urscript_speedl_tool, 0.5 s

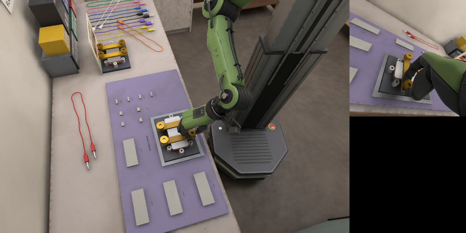R 64 658 319, 2 100 0, -100 2 5, 14, tips 4 31 123, 23 56 124, 12 64 125, -10 43 56. Base. Camera 728, 0 86 51, 100 -1 0

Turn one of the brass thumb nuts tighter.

speedl(in_tool([-0.007, 0.001, 0.001, -0.03, 0.01, 0.32]), a=5)
rq_move(255)
set_thumb([0.010, 0.003, -0.004])
set_index([0.000, 0.003, 0.003])
set_middle([-0.001, -0.007, -0.005])
set_ring([0.000, 0.000, 0.000])
set_base([0.000, 0.000, 0.000])
